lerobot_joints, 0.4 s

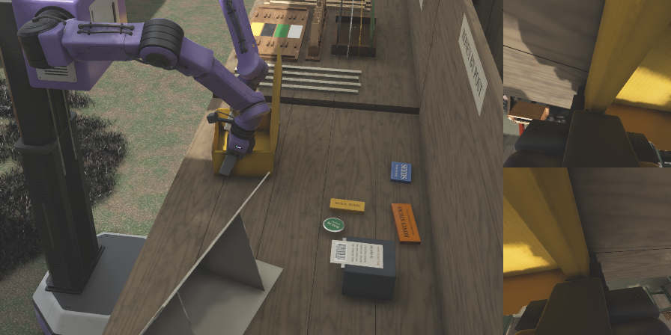R joints 100 6 33 73 -19 -71 48, 466 -115 26, -36 -5 -93, 14 -99 0, 13. L joints 102 15 34 86 -27 -61 62, 433 128 22, -34 -5 -94, 14 -99 0, 13. Torso joints 814. Base. Camera 751 -1526 1011, -12 82 -56, 99 15 0
{"right_j1.pos": 99.6, "right_j2.pos": 5.6, "right_j3.pos": 32.7, "right_j4.pos": 72.9, "right_j5.pos": -19.3, "right_j6.pos": -71.4, "right_j7.pos": 48.0, "right_grip.pos": 14, "left_j1.pos": 102.0, "left_j2.pos": 14.7, "left_j3.pos": 33.9, "left_j4.pos": 85.6, "left_j5.pos": -26.8, "left_j6.pos": -61.3, "left_j7.pos": 62.3, "left_grip.pos": 14, "t1.pos": 813.6, "forward.pos": 0.0, "left.pos": 0.0, "turn_left.pos": 0.0}

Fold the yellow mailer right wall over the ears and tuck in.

{"right_j1.pos": 96.2, "right_j2.pos": 4.5, "right_j3.pos": 32.6, "right_j4.pos": 68.5, "right_j5.pos": -18.4, "right_j6.pos": -72.7, "right_j7.pos": 47.1, "right_grip.pos": 10, "left_j1.pos": 99.4, "left_j2.pos": 14.4, "left_j3.pos": 34.6, "left_j4.pos": 82.3, "left_j5.pos": -24.6, "left_j6.pos": -64.3, "left_j7.pos": 61.1, "left_grip.pos": 8, "t1.pos": 812.0, "forward.pos": 0.0, "left.pos": 0.0, "turn_left.pos": 0.0}
